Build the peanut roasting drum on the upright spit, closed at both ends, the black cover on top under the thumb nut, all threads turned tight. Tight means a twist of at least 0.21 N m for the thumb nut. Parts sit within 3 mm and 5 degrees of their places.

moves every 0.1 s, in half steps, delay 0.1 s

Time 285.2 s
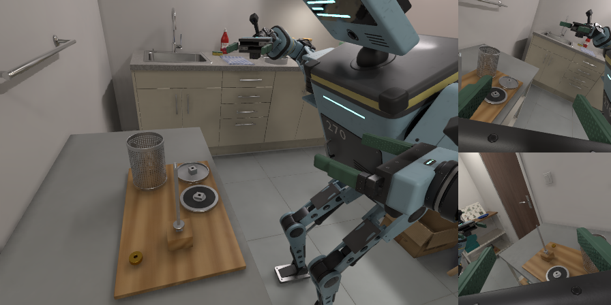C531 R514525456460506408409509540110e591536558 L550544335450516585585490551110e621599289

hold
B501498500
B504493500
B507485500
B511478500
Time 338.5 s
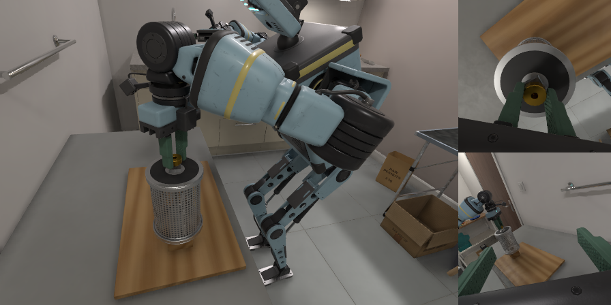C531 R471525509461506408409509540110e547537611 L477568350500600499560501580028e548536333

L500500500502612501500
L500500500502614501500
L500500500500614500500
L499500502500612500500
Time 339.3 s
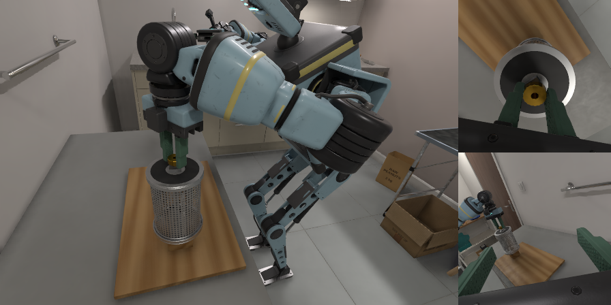C531 R471525509461506408409509540110e547536611 L477568350500600500573500431028e548537332

L500500500500610500500
L500500500500598500500
L502500501500576500500
L500500500502544501500
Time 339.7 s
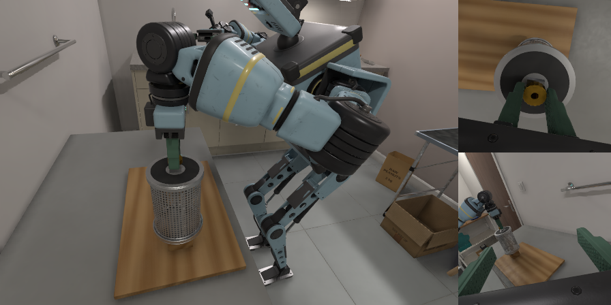C531 R471525509461506408409509540110e547536611 L477568350500600500506500400028e548538333

hold
L500500500500502500500
hold
L500500500500494500511
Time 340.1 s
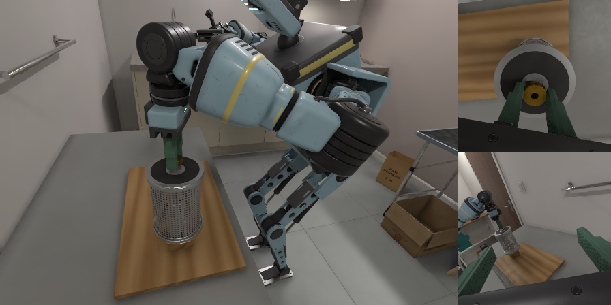C531 R471525509461506408409509540110e547536611 L477568350500600500493500400028e548538333

L500500500500468500500e506496499
L500500500500436500500e507486500
L500500500500410500500e512464501
L500498500500394500500e515450503
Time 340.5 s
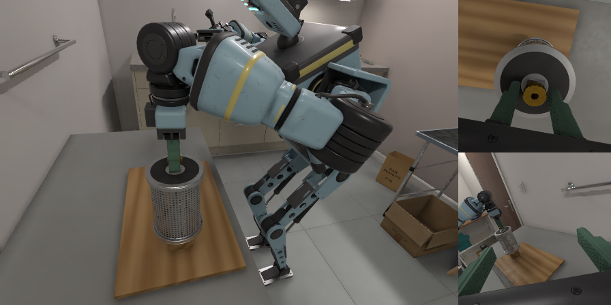C531 R471525509461506408409509540110e547537611 L477568350500600500517500401039e548537332

L500496500502388501500
L500500500500386500500
L500502500500384500500e502490501
L500500500500382500500
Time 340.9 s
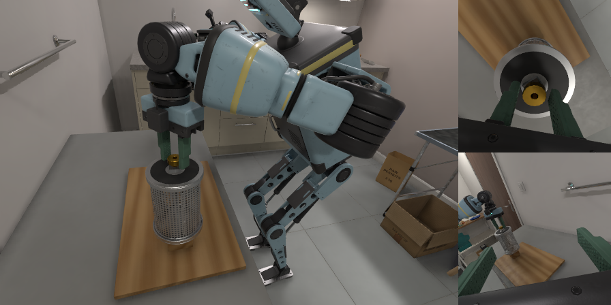C531 R471525509461506408409509540110e547537611 L477568350500600500589500454039e550530333

L500498500500380500500
L500500500500380500500
L500500500500380500500e500488503
L500500500500380500500
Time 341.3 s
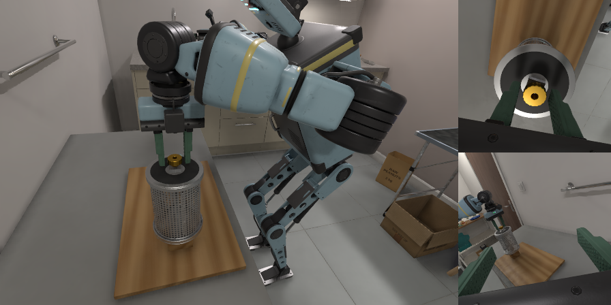C531 R471525509461506408409509540110e547536611 L477568350500600499592501540039e550529333

L500500500500380500500
L500500500502380501500
L500500500500380500500e503488502
L500500500500380500500
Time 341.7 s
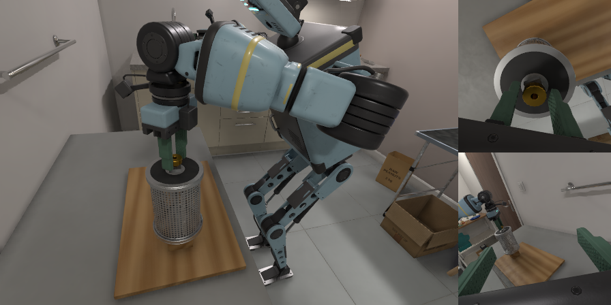C531 R471525509461506408409509540110e547537611 L477568350500600500526500597039e551527333

L500500500500380500500
L502500501500380500500
L500500500500382500500e503488502
L500500500500382500500
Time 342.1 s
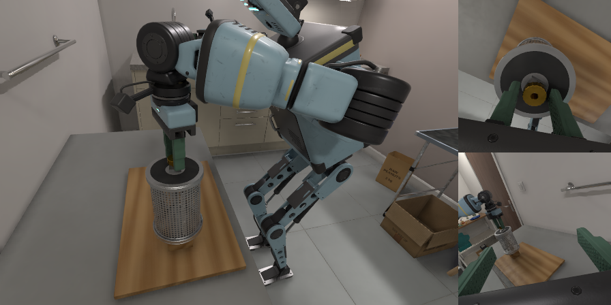C531 R471525509461506408409509540110e547537611 L477568350501600500441501581039e551526334

L499498502500380500500
L499500502501380498500
L500500500501380498500e503490502
L500500500500382500500
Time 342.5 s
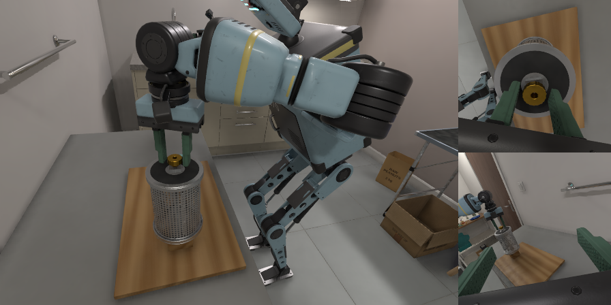C531 R471525509461506408409509540110e547536611 L477568350501600500401501516039e551524334

L500500500500394500500
L500500500500416500476
L500500500500472500500
L500500500500536500500
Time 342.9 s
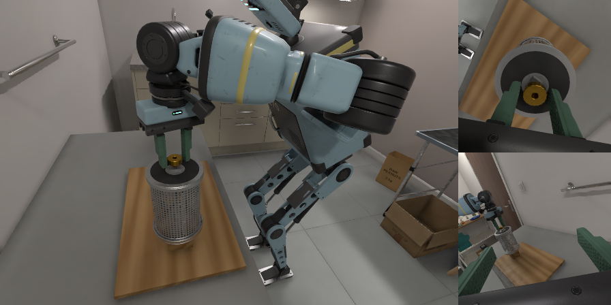C531 R471525509461506408409509540110e547536611 L477568350500600500420500440031e552522334

L500500500500584500500
L500500500500608500500
L500500500500618500500
L500500500500620500500
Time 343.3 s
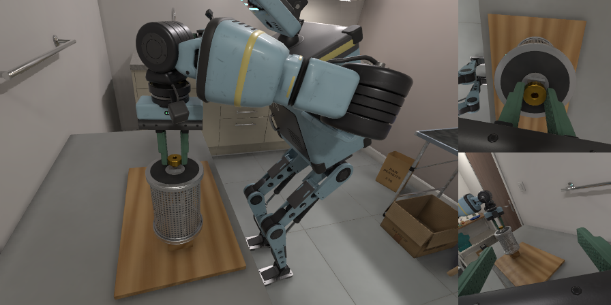C531 R471525509461506408409509540110e547536611 L477568350501600500400501500028e551524334

L500500500500620500500e500502500
L501500498499620502500
L500500500499620502500
L500500500500620500500
